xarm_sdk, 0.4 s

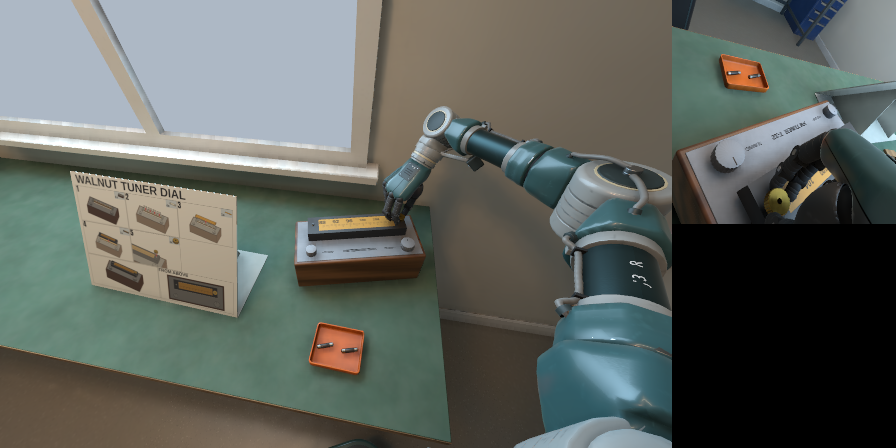R 550 -303 954, 0 -1 -100, -35 94 -1, 16, tips 14 32 124, 23 64 125, 6 62 124, -10 40 60, -21 40 55. Base. Camera 132 -25 1430, 66 -17 -73, -26 -97 0
arm.set_servo_cartesian([549.6, -302.8, 954.3, -179.5, -0.2, -159.5])
arm.set_gripper_position(145)
arm.move_thumb(13.9, 31.8, 123.5)
arm.move_index(23.5, 63.9, 125.3)
arm.move_middle(5.9, 62.3, 124.2)
arm.move_ring(-9.7, 39.9, 60.0)
arm.move_little(-21.1, 39.6, 54.6)
base.move(0.0, 0.0, 0.0)

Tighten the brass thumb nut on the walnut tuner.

arm.set_servo_cartesian([547.6, -303.5, 955.3, -180.1, 0.2, -212.0])
arm.set_gripper_position(9)
arm.move_thumb(18.9, 55.8, 113.5)
arm.move_index(21.5, 49.9, 120.3)
arm.move_middle(5.3, 51.4, 119.3)
arm.move_ring(-9.7, 40.9, 57.0)
arm.move_little(-21.3, 40.9, 51.4)
